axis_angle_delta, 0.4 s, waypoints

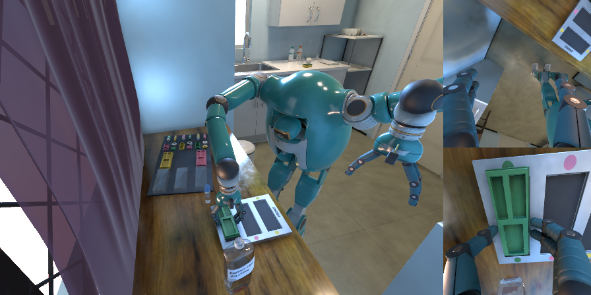R 556 47 35, 1 3 -100, -87 49 1, 54, tips 0 -41 145, 12 29 146, -12 30 147. L 341 398 303, 0 0 -100, 0 -100 0, 126, tips 0 75 145, 12 -74 147, -12 -74 147. Base. Camera 935 433 689, -57 -63 -53, -73 68 -2

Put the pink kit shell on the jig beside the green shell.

right position: -0.6 -2.1 5.0; rotation: 0.00 0.00 1.00 16.5; gripper: 5.6; thumb: 0.0 0.4 0.0; index: 0.0 0.6 0.1; middle: 0.0 0.7 0.0
base: 0.0 0.0 0.0
